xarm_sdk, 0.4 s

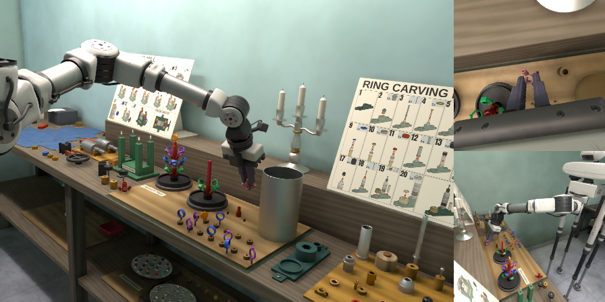R 844 -185 101, 41 -1 -91, -3 -100 0, 13. Camera -34 -705 461, 80 54 -27, 58 -81 7
arm.set_servo_cartesian([843.9, -184.9, 100.7, -179.8, -24.2, -1.9])
arm.set_gripper_position(104)

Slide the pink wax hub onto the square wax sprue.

arm.set_servo_cartesian([807.9, -121.8, 164.3, -179.5, -24.2, 8.1])
arm.set_gripper_position(76)
